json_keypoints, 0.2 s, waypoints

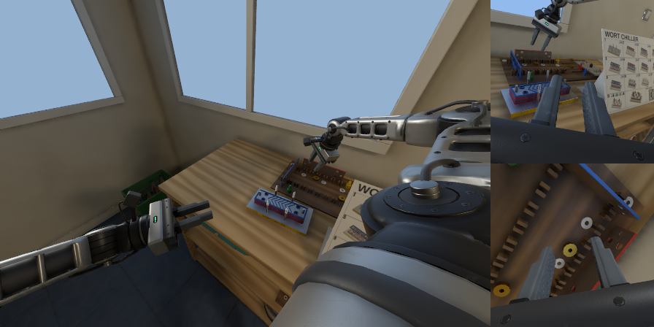R 334 -667 906, 27 -14 -95, 84 -44 30, 42. L 361 -157 999, -32 -95 0, -95 32 0, 25. Base. Camera 105 -58 1329, 60 -54 -59, -67 -75 0
{"right": {"points": [301.9, -650.1, 1020.7, 308.0, -653.1, 896.9, 360.5, -680.6, 915.8]}, "left": {"points": [398.7, -43.3, 999.1, 339.6, -150.1, 999.1, 382.1, -164.2, 999.2]}, "base": [0.0, 0.0, 0.000]}

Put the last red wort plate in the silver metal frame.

{"right": {"points": [306.1, -670.6, 1019.5, 314.5, -680.7, 896.2, 352.2, -725.0, 918.1]}, "left": {"points": [398.6, -43.4, 999.1, 339.5, -150.1, 999.2, 382.0, -164.3, 999.3]}}
